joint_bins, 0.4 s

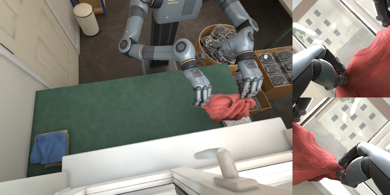R joints 54 38 -35 101 8 -64 46, 734 -105 409, 65 -2 -76, 75 17 64, 0, tips 18 45 120, 25 61 125, 6 58 125, -13 52 121. L joints 59 40 -41 99 9 -62 51, 739 80 413, 66 0 -75, -74 18 -65, 0, tips 16 -36 124, 24 -53 126, 6 -52 127, -13 -48 120. Torso joints 646. Base. Camera 901 -366 974, -37 8 -93, 19 98 1

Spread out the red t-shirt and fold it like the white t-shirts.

128 128 128 126 129 132 127 0 128 128 128 128 128 128 128 128 128 128 128 128 129 127 128 125 127 130 128 0 128 128 128 128 128 128 128 128 128 128 128 128 128 128 128 128
